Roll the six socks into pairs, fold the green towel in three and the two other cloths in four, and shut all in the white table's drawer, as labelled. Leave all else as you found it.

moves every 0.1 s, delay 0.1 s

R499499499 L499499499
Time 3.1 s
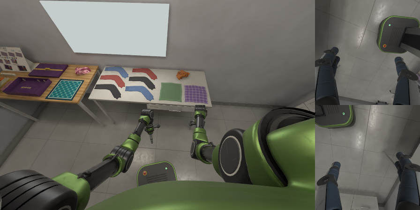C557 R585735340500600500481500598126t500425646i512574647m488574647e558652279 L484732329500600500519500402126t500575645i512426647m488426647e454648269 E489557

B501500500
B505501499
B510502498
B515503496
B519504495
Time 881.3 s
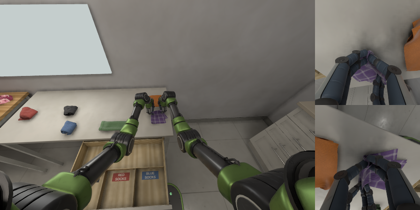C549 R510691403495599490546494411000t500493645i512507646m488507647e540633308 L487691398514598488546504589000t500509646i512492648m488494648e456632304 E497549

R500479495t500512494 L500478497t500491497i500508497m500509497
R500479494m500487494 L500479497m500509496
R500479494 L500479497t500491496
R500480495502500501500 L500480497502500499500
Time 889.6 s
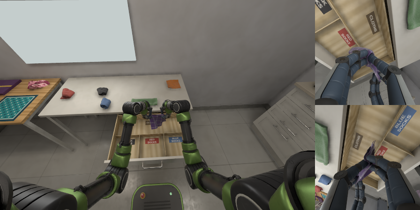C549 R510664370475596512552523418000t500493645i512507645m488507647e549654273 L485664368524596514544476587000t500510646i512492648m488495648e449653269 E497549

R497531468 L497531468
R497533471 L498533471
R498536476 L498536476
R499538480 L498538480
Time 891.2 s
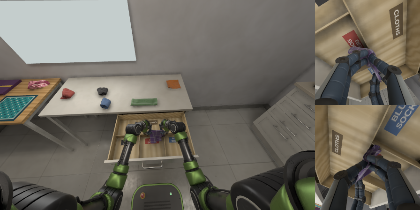C548 R509700359475596511552523418000t500493645i512507645m488507647e552657254 L484700358524596514544477587000t500510646i512492648m488495648e446657250 E497549

R500509519499500500500 L500509520499500501500
R500508520499500499500 L500508520
R500508520499500499500 L500507521498500501500
R500507521499500499500 L500508520
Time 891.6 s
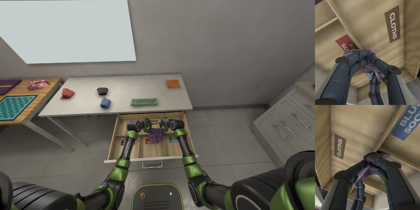C548 R509704367476596510552522417000t500493645i512507645m488507647e550656263 L484704365523596513544478587000t500510646i512492648m488495648e447656259 E497549

R499508520499500499500 L500508520499500501500
R499509520499500499500 L499510519499500501500
R499510519499499499500 L499510519499500501500
R500511519 L499511519499500501500
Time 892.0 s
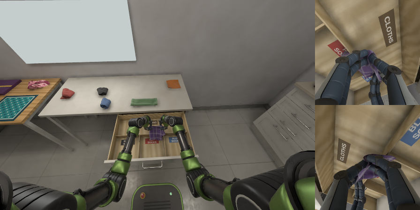C549 R508707373477597509552520417000t500493645i512507645m488507647e549654270 L484707372522597511544480587000t500510646i512492648m488495648e448654266 E497549

R500512518499500499500 L500512518
R500512518 L500512517
R500513517 L500512517500500500500
R500513517 L499513517
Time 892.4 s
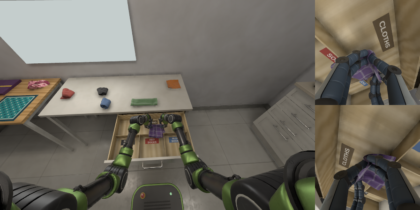C549 R508711379478597507553518417000t500493645i512507645m488507647e548653276 L484711378521597510545481588000t500510646i512492648m488495648e449652272 E497549

R500513517 L499514517
R500514516 L500514517
R500514516 L500514516
R500514516 L500513516
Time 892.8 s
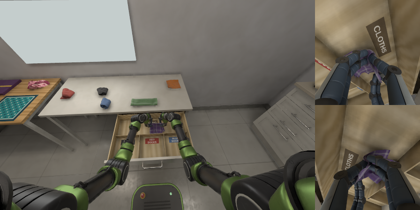C549 R508716385478597507553518417000t500493645i512507645m488507647e547650282 L483716383522597509544482588000t500510646i512492648m488495648e450650278 E497549

R500514516501500501500 L500514516501500500500
R500514515502500501500 L499514515502500499500
R500512512 L499512512
R500508508 L499508509
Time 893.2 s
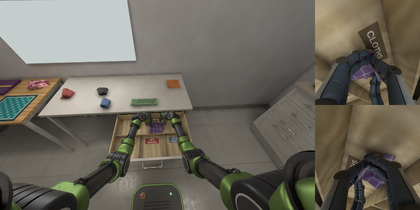C549 R508721390477597508553519417000t500493645i512507645m488507647e546647289 L484721389522597510545481587000t500510646i512492648m488495648e451646286 E497549

R500504505
hold
hold
L500500499
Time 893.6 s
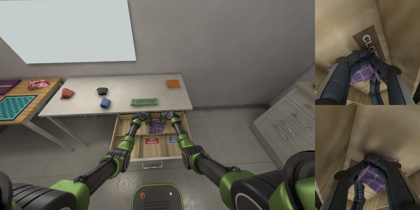C549 R508723393477597509553520417000t500493645i512507645m488507647e546645292 L483723391523597511544480587000t500510646i512492648m488495648e451644289 E497549

hold
hold
L500499499
R500499499502500501500t500510495i500495498m500490495 L500499499502500499500t500493497i500506497m500506497
R500500500504501503500t500500498i500503500m500500498 L500501500505499498500t500501498i500498498m500497498
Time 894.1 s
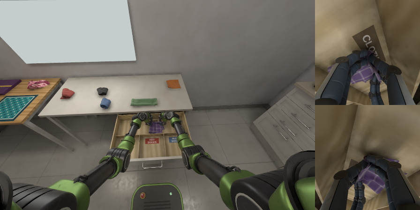C549 R508723393477597509553520417000t500493645i512507645m488507647e546645292 L483723392522597511544480587000t500510646i512492648m488495648e451644289 E497549

R501501501507501505500t500488500i500512501m500511499 L500501502507499496500t500510499i500489499m500487499
R501500503508501506500t500485501i500515501m500515500 L499500503509498495500t500513499i500486499m500484499
R501499504509501506500t500485501i500513501m500515500 L499498505509498495500t500512500i500487500m500486500
R500497505509502506500t500492501i500507501m500509501 L499498504509498495500
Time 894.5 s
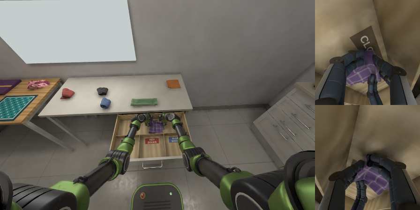C549 R508724394472595516551529419018t500482645i512518646m488517646e546646290 L483724393526595519542471586019t500519645i512483646m488483647e450645287 E497549

R500497504509502506500t500497500m500503500 L500497504509499495500i500497500
R500497503509502506500 L500497504509499495500m500499500
R501498503509502506500 L500497503510499495500
R501497502509501506500 L499497502509498495500
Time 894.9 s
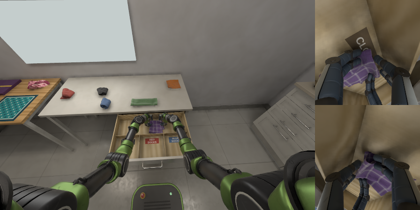C549 R508723396465590527546541422028t500477645i512522647m488522646e548648287 L483723395532590530539459583028t500523645i512478646m488478647e449647284 E497549

R501498502507501505500 L499498501508498496500
hold
hold
R500499499
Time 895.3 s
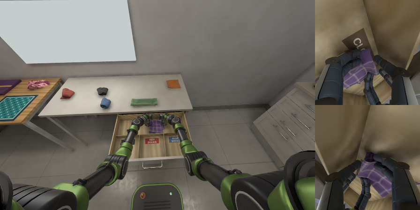C549 R508722397462587533544548424028t500477645i512522647m488522646e548649286 L483723396534587536536452580028t500523645i512478646m488478647e449648282 E497549

hold
hold
R500497497499500500500t500505500i500494500m500495500 L500497497498500500500t500509500i500491500m500491500
R501496495497499500500 L501496496496499499500t500517500i500483500m500482500
R502494493494499501500t500505500 L501494495493499499500t500522500i500478500m500478500
